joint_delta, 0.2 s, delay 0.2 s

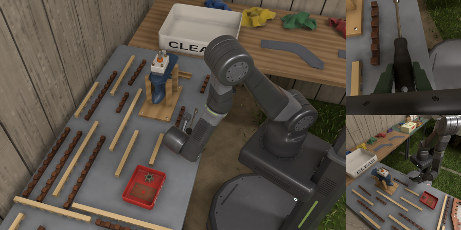R joints -61 51 107 -37 55 160, 366 214 78, 23 -59 -77, -93 -36 0, 32. Torso joints 439. Base. Camera -104 866 1115, 43 -52 -74, -77 -64 0

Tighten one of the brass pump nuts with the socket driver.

R513361473557614386469
